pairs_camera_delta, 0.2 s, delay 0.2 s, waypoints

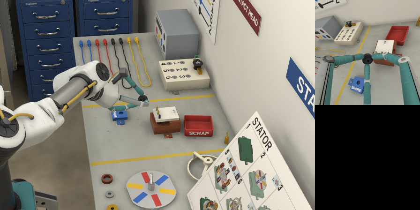R -48 -17 1545, 56 11 82, 6 98 -17, 24, tips 0 -17 199, 15 10 199, -17 9 200. Base. Camera 1018, 4 -80 -60

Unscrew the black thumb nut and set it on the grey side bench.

position x=-4 y=+13 z=-13 rotation rx=+7.5 ry=+2.7 rz=+5.2 grip=-14 thumb thumb_x=+0 thumb_y=+6 thumb_z=-2 index index_x=-7 index_y=-5 index_z=-3 middle middle_x=+10 middle_y=-4 middle_z=-4 | base forward=+0 left=+0 turn_left=+0.0
